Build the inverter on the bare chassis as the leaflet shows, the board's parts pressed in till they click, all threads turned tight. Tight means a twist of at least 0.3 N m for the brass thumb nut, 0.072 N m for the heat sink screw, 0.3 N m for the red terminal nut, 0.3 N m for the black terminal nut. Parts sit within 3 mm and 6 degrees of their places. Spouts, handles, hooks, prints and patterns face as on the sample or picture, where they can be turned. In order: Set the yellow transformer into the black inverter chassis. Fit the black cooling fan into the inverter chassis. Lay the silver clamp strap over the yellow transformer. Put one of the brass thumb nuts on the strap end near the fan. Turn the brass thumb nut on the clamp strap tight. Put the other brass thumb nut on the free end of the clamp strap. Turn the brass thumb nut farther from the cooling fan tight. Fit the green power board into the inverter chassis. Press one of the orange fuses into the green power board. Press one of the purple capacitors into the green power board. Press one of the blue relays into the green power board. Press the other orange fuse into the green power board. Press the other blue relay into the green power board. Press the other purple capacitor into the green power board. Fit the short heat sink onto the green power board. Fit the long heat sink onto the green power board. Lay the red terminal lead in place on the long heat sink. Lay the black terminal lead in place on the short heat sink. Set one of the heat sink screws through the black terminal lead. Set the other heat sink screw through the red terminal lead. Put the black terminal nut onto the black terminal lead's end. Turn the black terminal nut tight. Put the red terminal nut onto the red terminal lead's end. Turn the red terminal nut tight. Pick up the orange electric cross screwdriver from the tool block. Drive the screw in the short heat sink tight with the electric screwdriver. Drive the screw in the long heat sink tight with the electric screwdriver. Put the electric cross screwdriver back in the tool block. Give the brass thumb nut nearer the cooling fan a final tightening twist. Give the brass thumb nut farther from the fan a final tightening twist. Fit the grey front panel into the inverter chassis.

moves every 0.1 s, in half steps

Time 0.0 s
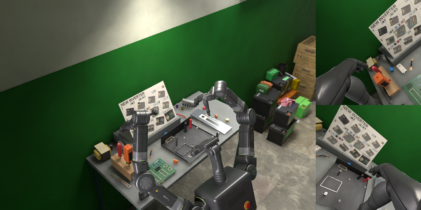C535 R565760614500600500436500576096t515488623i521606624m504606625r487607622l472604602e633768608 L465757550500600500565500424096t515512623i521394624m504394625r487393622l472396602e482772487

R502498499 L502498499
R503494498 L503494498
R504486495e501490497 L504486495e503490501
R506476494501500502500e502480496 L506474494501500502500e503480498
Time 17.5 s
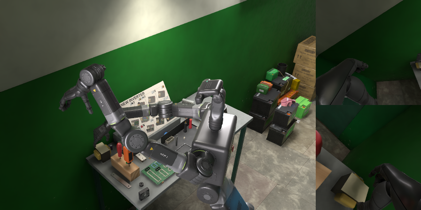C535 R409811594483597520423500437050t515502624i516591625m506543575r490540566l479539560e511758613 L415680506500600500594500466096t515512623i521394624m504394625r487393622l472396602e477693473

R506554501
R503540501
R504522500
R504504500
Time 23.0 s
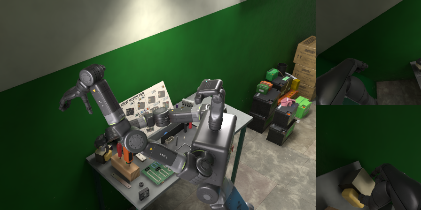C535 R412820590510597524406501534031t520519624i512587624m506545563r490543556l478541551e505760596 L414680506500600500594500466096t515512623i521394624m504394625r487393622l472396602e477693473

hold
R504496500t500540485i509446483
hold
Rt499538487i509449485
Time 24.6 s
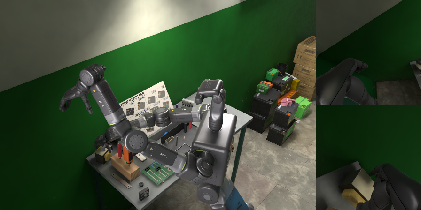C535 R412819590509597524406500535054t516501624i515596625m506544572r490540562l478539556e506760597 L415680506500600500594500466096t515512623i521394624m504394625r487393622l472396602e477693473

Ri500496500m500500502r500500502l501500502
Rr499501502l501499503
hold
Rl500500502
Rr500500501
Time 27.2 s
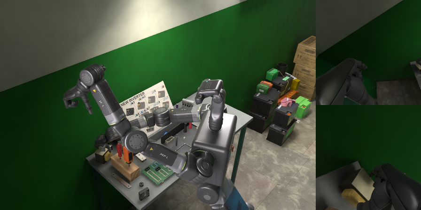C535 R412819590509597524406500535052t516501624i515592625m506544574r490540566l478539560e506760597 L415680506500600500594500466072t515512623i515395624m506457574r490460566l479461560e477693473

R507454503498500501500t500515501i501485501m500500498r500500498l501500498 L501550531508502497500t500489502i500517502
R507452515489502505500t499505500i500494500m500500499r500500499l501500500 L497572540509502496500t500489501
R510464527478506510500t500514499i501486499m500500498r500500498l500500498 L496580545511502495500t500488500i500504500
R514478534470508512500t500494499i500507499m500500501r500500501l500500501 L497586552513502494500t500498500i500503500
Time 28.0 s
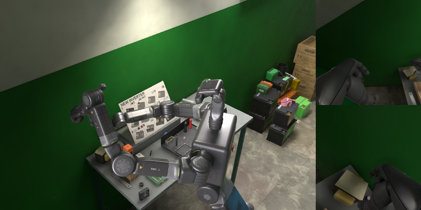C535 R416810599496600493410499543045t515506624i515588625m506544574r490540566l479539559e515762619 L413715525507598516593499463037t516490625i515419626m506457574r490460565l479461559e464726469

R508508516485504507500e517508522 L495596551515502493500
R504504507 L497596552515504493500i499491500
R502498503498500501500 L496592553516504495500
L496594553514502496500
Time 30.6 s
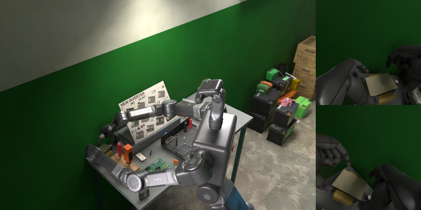C535 R416812601493599486411500545046t515505624i515588625m506544574r490540566l479539559e518763622 L406813581529576559589500455046t515495624i515412626m506457574r490460566l479461560e476780493

hold
hold
L503496498
hold
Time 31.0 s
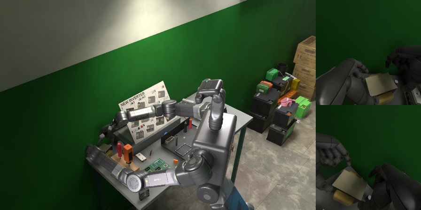C535 R416812600493599486411500545046t515505624i515588625m506544574r490540566l479539559e517763622 L406813580529576559589500455046t515495624i515412626m506457574r490460566l479461560e476780493

hold
R503518501t500502500i500498500 L502516499t500499500
R503540501 L500534500t500490500i501509500m500500499r500500499l500500499
R502550499 L501542502t500498500i500501500m500499500r499500500l500501500
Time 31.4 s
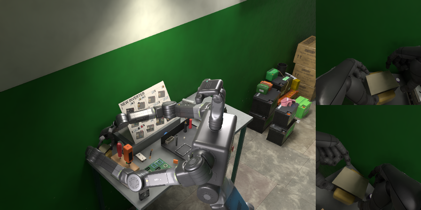C535 R416816601493599486411500545044t515506624i515587625m506544574r490540566l479539559e518765621 L406817580529576558589500455042t515493625i515414626m506457574r490460566l479461560e477781494

R501544497 L503540501t500490500i500509500m500500499r500500499l500500499
R500538496 L504538500t500503500i500497500m500500501r500500501l501500500
R498528494500500500500 L503534498
R497514488 L507524503t500505500i500496500
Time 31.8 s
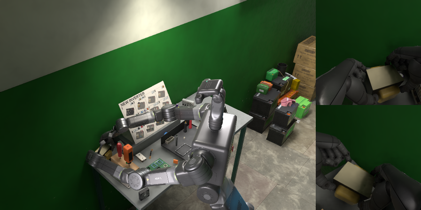C535 R416826600493599486411500545043t515507624i515587625m506544574r490540566l479539559e517769618 L406826581529576559589500455041t515491625i515414626m506456574r490460566l479461559e478781497

R496502483 L509508511t500502500i500498500
R494498480 L509500513i500500499
R492498477t501501501 L510498515t501496500i501503500m500500499r500500499
R494500475i500500501 L511498514t502488500i502510500m500500497r500500497l500500498
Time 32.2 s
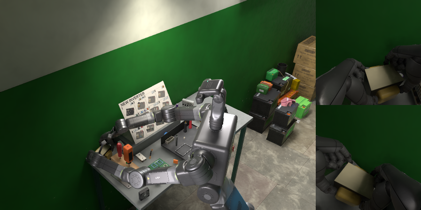C535 R415825599493599487411499546044t511506624i514586625m507543574r490540566l479539559e516769616 L407827582528576558590500456042t512493624i513414625m506456574r490460566l479461559e478780499

Rt504502501 Lt503484499i503514500
Lt504489499i503510500m500500497r500500497l500500497
R496502479497496499500t505504500i502495500 Lt504492499i503507500m500500497r500500497
Rt505516500i503482499m500500498r500500498l500500498 Lt504491500i503508500m500500497r500500497l500500498
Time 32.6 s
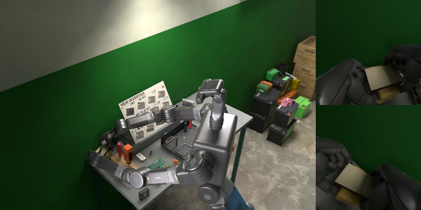C535 R415825599493599487411499546042t510507624i513584625m507543574r490540566l479539559e516769616 L407827582528576558590500456037t512489624i513418625m506456570r490460562l479461556e478781499

Rt506533496i505467494m500500497r500500497 Lt504476497i504523497m500500497l500499498
Rt508548487i508454484m500500497l501500497 Lt506459489i506538490m500500497r500499498l500499498
Rt508547486m500500497r500500497 Lt507451485i507544486m500500497r500499498l501499498
R499502479t509550484i508455483m500500497r500500497l501501498 Lt507449483i508545484m500500497r500499497l500499498
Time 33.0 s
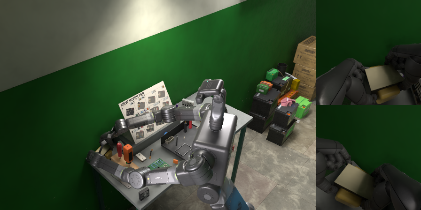C535 R415825599493599487411499546036t511510624i513578625m507544571r490540562l479539556e516769615 L407827582528576558590500457035t513487624i514419625m506456566r490459559l479459554e478781499

Rr500500497l501501498 Li508546483m500500497l500499498
Ri508455482m500500497r500500497l500500498 Lm500499498l500499498
Rl500500498 Lt508451483m500499498r499499498
Rt508548484m500500497r500501497l500500498
hold
R499494479m500500497r500501498l500501498 L509490511
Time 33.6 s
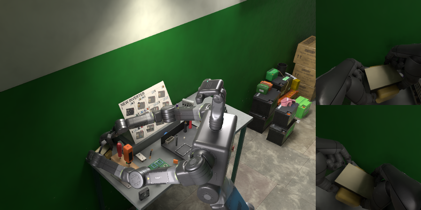C535 R414825599493599487411500546036t511511624i513579625m507546569r490541558l479540553e516769615 L407827582529576558590500456034t511486624i513418625m506455563r490458556l478458551e478781499

R499486479 L509482511r500498499
R499474479 L508470512
R499458479m500500497r499501499l500501499 L509454511
R501424480 L511420510e490490480
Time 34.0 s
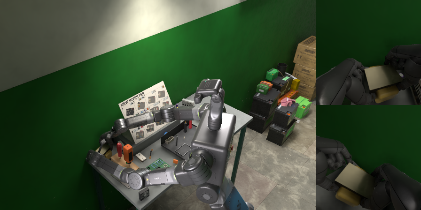C535 R414825599494599487411501546036t512512624i513580625m507546567r490541557l478541551e516768616 L407826582530577557590498456034t509485624i513417625m506455563r490457556l478458551e478782497

R504388481e492452517 L515386509
R515368479m500499498r500502499e492444522 L525366503
R524368475e497448521 L535364499
R527370476e497450518 L539368498
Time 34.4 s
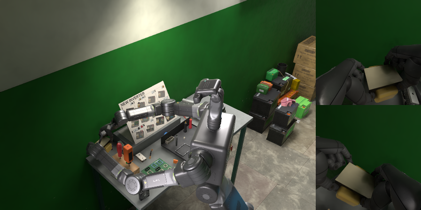C535 R417805598494599487411501546035t512513624i513581625m507546564r490543556l478542551e517760623 L409807581529577557590498457033t508483624i513416624m506455563r490457556l478458551e476781489

R528370477e499448517 L539368498
R529372479e500448514 L541370497
R534372483497494502500e500448514 L545370500507502503500
R547378491498488504500e513452527 L561376506507498503500
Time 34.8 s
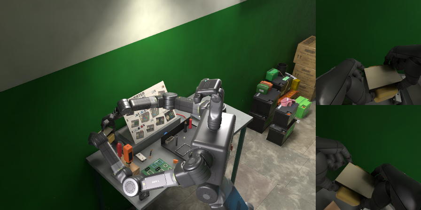C535 R424784596494599486411501546035t512513624i513581625m507546564r490543556l478542551e519751628 L416786579528577558591498458033t509483624i513415624m506455563r490457556l478458551e473778484

R562388501499484503500 L580386513504492502500
R580404506499484503500 L598402516504490502500
R589422502498484501500 L609422511507492503500
R600448488498488501500 L615450498506498501500
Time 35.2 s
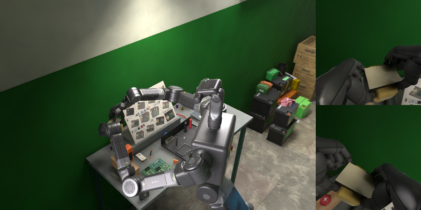C535 R439769598495599486407500537035t512513624i514581625m507546564r490543556l478542551e527746638 L433770580523577560594499466033t509483624i512415624m506455563r490457556l478458551e473778483

R603468475 L612468485
R603484472e547500536 L611484484504504502500
R601492483 L609494492504502502500
R599502506498494501500 L607504512
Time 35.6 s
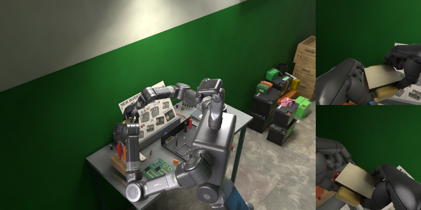C535 R460769595495599486407500536035t512513624i514581625m507546564r490543556l478542551e539747647 L455770577522577560595499467032t509482624i512414624m506455563r490457556l478458551e477785480

R594512525498492501500 L606510532506500501500e511516521
R583516537 L597514544504498502500e494492516
R573506539499492503500 L583516544504500502500e491484520
R554500529 L565508534506500501500e500492526
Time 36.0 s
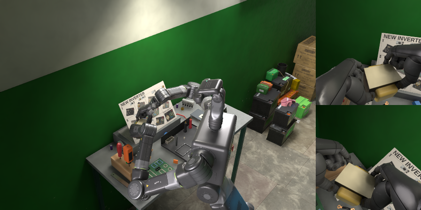C535 R479776603495599485405500532035t512513624i514581625m507546564r490543556l478542551e559751656 L474778585520577561595499470032t510482624i512414624m506455563r490457556l478458551e478787484

R536494515 L546498520
R517488501501496502500 L525482505
hold
R497478492499498503500
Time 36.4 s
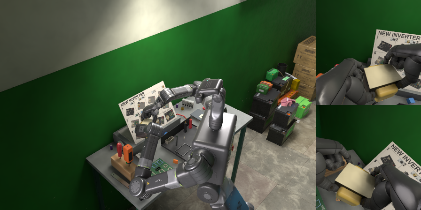C535 R484778606496599486405501531035t512513624i514581625m507546564r490543556l478542551e566751657 L479779588520576562596499471032t510482624i512414624m506455563r490457556l478458551e479787487

hold
B500500499
B497501492
B491502478
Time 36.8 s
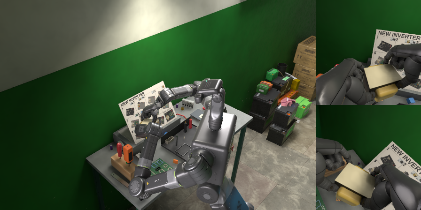C535 R484778607496599485405501531035t512513624i514581625m507546564r490543556l478542551e567751657 L479779588520576561596498471032t510482624i512414624m506455563r490457556l478458551e479787487

B484504462
B479506448
B475508438
B472509432
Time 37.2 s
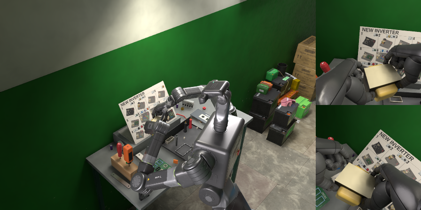C535 R505778613494599486411501545035t512513624i514581625m507546564r490543556l478542551e594750650 L498779595529576558590499457032t510482624i512414624m506455563r490457556l478458551e482787495

B471509430
B472509431
B475508437
B479507447
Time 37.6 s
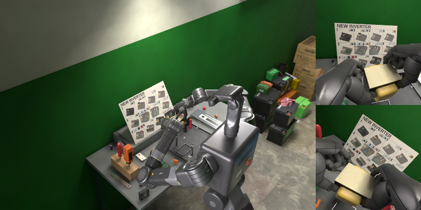C535 R534778615491599487422501563035t512513624i514581625m507546564r490543556l478542551e628751634 L524779599540576551579499439032t510482624i512414624m506455563r490457556l478458551e487787505

B483505457
B489503472
B495501488
hold
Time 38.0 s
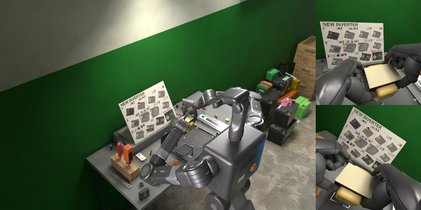C535 R547778614490599488428501569035t512513624i514581625m507546564r490543556l478542551e643751624 L535779600545576547573499432032t510482624i512414624m506455563r490457556l478458551e490787509

hold
hold
hold
hold
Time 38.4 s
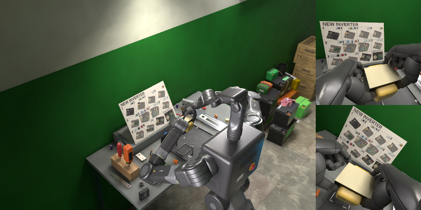C535 R546778615490599488428501569035t512513624i514581625m507546564r490543556l478542551e642751625 L534780600545576547574498432032t510482624i512414624m506455563r490457556l478458551e490787509

hold
hold
hold
R500508496500500500500 L497512492500500500500
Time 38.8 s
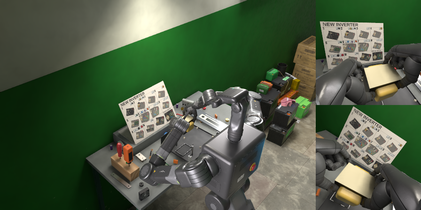C535 R547778614490599488428501569035t512513624i514581625m507546564r490543556l478542551e643751624 L535779600545576547573499432032t510482624i512414624m506455563r490457556l478458551e490787509

R500532493503500501500 L499534491503500501500
R501548490 L501552490
R500546493504498502500 L499550491
R500550493 L499552491504500500500e506528465
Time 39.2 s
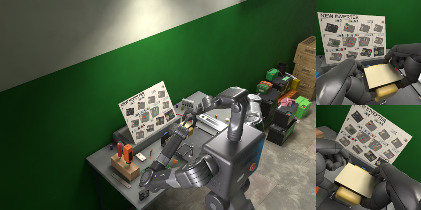C535 R547788614490599489428501570035t513513624i515581625m507546564r490543556l478542551e644756623 L534790599544576547574499432032t510482624i512414624m506455563r490457556l478458551e492794502

R498544494 L500548493e504522469
R500536496 L498538494e505516475
R500532496 L500534496e507514481
R500530496 L500532496e506512484
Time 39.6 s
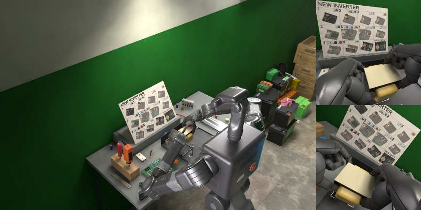C535 R546801614490599490428500569035t513513624i515581625m507546564r490543556l478542551e646760622 L534802599545576548574499433032t510482624i512414624m506455563r490457556l478458551e493799496

R501532494 L501534494e505512485
R502530496 L501532494e506512487
R501530494 L501532494e506512487
R500524496 L500526496e505508490
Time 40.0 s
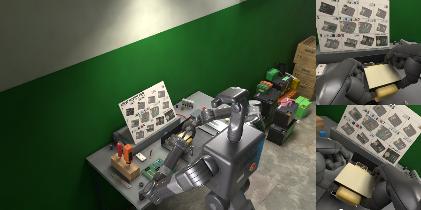C535 R547812614490599490428500569035t513513624i515581625m507546564r490543556l478542551e646764620 L534814599545576548574499433032t510482624i512414624m506455563r490457556l478458551e495802492

R500518496 L500520496e505506492
R501504494 L501506494e502502496
R501492494 Le498498501
hold
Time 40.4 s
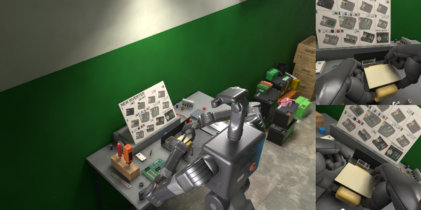C535 R546816614490599490428500569035t513513624i515581625m507546564r490543556l478542551e646765620 L534818599545576548574499433032t510482624i512414624m506455563r490457556l478458551e496803490

hold
R502488496 L501492494
R502494496 L504496495501500502500
R505496497500498500500 L504498495
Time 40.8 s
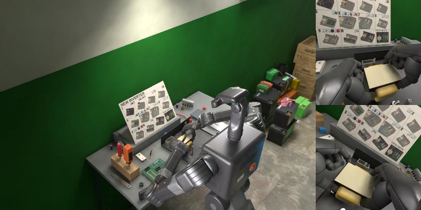C535 R547817614490599490428500569035t513513624i515581625m507546564r490543556l478542551e647766620 L535819599544576548574499433032t510482624i512414624m506455563r490457556l478458551e496803490

R505496497 L504496495
hold
L501490494
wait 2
R500490496 L500494496
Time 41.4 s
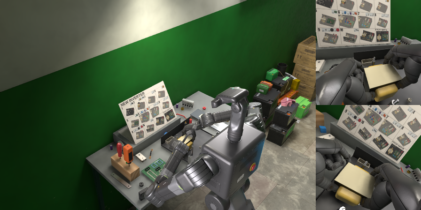C535 R547818614490599489427500569035t513513624i515581625m507546564r490543556l478542551e647766619 L535820599544576548574499433032t510482624i512414624m506455563r490457556l478458551e497804490

R500496496 L500498496
R501498494 L500502493502500499500
R501498494502500499500 L500500493
R500498496 L500500496
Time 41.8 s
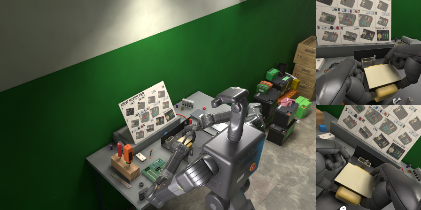C535 R547820614490599490428500569035t513513624i515581625m507546564r490543556l478542551e647767619 L535822599544575548575499433032t510482624i512414624m506455563r490457556l478458551e498805489

R500496496 L500500496
R500496496 L500500496
R501498494 L501500494
R501500494 L501504494
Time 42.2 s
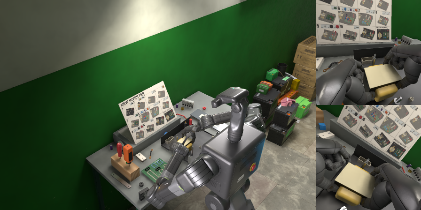C535 R547822614490599490428500569035t512513624i515581625m507546564r490543556l478542551e647767619 L535824599544575549574499433032t510482624i512414624m506455563r490457556l478458551e498805488

R501504494 L500506496
L500508496
hold
hold
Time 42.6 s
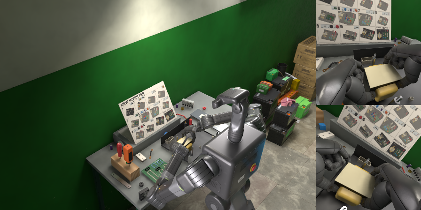C535 R547822614490599490428499569035t512513624i515581625m507546564r490543556l478542551e647768619 L535824599545575549574500433032t511482624i513414624m506455563r490457556l478458551e498805488

R501514494t504525496i503474495 L501514497t503476495i504528497
R502514496t500501500i500500501 L500514496t499500500i500500501
Rt500499500i500502500 Lt500501500i500499500
R503512498t500499500i500502500 L498514494t500501500i500499500
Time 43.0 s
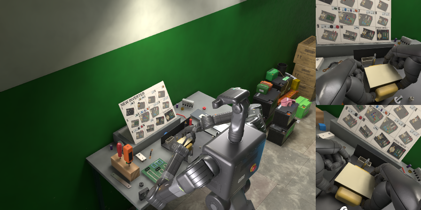C535 R547822614489599491428499569038t512511624i514583625m507546564r490543556l478542551e647768619 L535824599544575550574501433035t511484624i512412625m506455563r490457556l478458551e499806488

Rt501499500i501502500 Lt500501500i500499500
R506512498t501499500i501503500 L497512492t500502500i500498500
R506510498t502492500i501509500m500498504r500498504l500499503 Lt502511499i501493500m500501504r500502504l500502502
R506508498t503489500i500511500m500499505 L496504493t503514500i502491501m500502507l501502503
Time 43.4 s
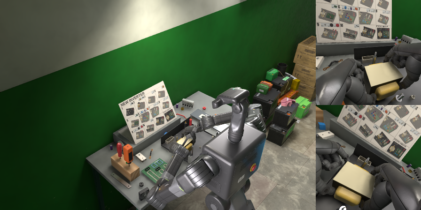C535 R547823614489599491427499569043t513508624i515587625m507545564r490543556l478541551e648768619 L535825598544575549574500433041t511488624i512409625m506456564r490457556l478459552e499806487

R507504503t502493500i500506500m499499509r500498507l501498506 L494502490t503510500i502495501m500501509r500502507l501502505e490494495
R509502506t501499500i499500500m499500508r500500504l500499503 L491502487i502501500r500500504l500500504
R511498510t501503500i500497500m500500506r500500504l500500503 L489500486t501500500i501504500m500499504r500500504l500500502
R511498510i500497500m500500502r500500502l500500502 L489500486i501504500l500500502
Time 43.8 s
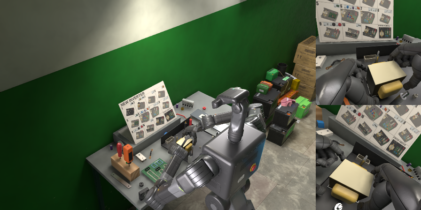C535 R549824616490599490427500569050t515502624i515591625m506544575r490541563l478540557e649767618 L533826596544575549574500433051t514497624i515406625m506456573r490459563l478460557e497805486

R506498506r500500502 L494498490t501499500i500504500m500500502r500500502
R503498501r500500502 Lr500500502l500500502
Rl501500501
Rr500499501 Lr500501501
Lr500501501l501500501
Rl500499501
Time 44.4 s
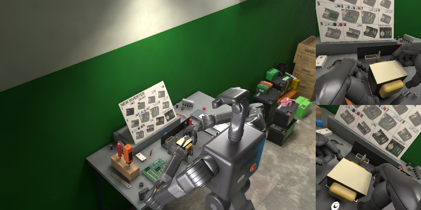C535 R550824617491599490427500569049t515503624i515590625m506544575r490540566l479540559e650766618 L533826595544575549574499433049t515497624i515409625m506457574r490460566l479461559e496805484

L498500497
R498498497
hold
hold
hold
